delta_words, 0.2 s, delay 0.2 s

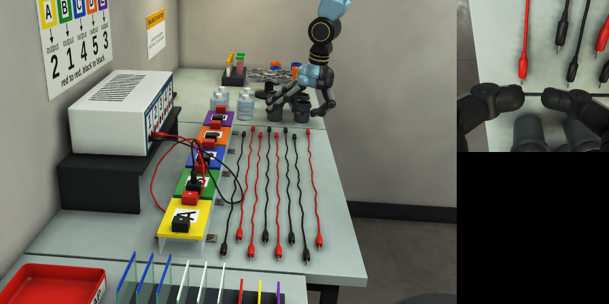R 265 482 1448, -9 99 11, -99 -9 6, 16, tips 0 -20 158, 30 125 157, 0 18 160, -30 125 157. Base. Camera 550, 1 39 92, 100 -2 0

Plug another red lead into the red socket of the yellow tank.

R down 7 tipaway 0 close 1t500500500i500499500m500500500r500500500 B500500500
